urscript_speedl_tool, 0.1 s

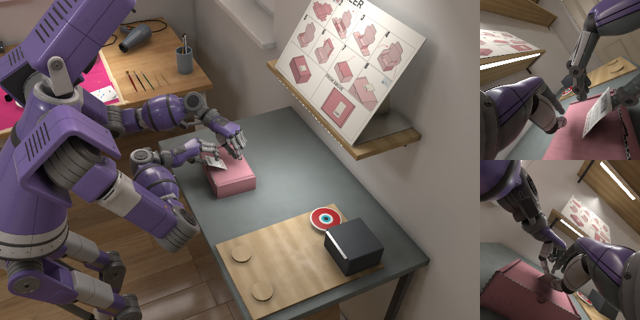R -96 985 1121, 70 67 26, 63 -75 22, 22, tips 15 28 125, 21 64 126, 4 64 125, -12 65 121. L -11 1004 1150, 40 85 -33, -66 52 54, 0, tips 14 -34 123, 17 -55 126, 6 -43 73, -10 -40 66. Base. Camera 1891, 0 66 75, 100 0 0

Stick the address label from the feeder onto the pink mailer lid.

speedl(in_tool([0.000, 0.014, 0.057, -0.17, -0.03, -0.03]), a=5) # right
rq_move(205) # right
set_thumb([0.000, 0.032, -0.010]) # right
set_index([0.000, -0.020, -0.005]) # right
set_middle([0.000, 0.000, 0.000]) # right
set_ring([0.000, -0.036, 0.001]) # right
speedl(in_tool([0.008, -0.002, -0.015, -0.67, 0.00, 0.00]), a=5) # left
rq_move(246) # left
set_thumb([0.006, -0.019, 0.002]) # left
set_index([0.000, 0.000, 0.000]) # left
set_middle([0.000, 0.000, 0.000]) # left
set_ring([0.000, 0.000, 0.000]) # left
set_base([0.000, 0.000, 0.00])
